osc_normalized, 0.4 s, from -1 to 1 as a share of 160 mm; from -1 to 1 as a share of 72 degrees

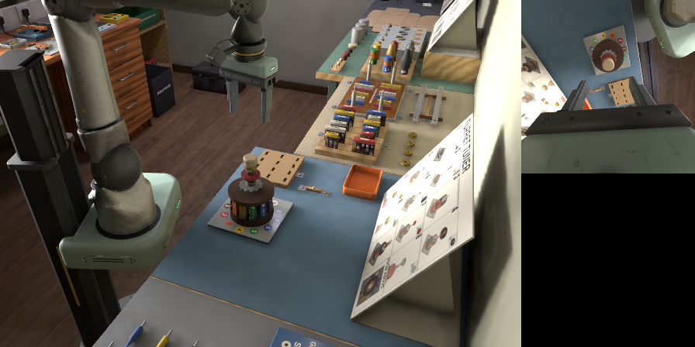R 365 -28 285, 0 0 -100, -85 53 0, 70. Base. Camera 433 -862 703, -5 82 -57, 100 5 -1

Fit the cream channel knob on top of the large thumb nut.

done
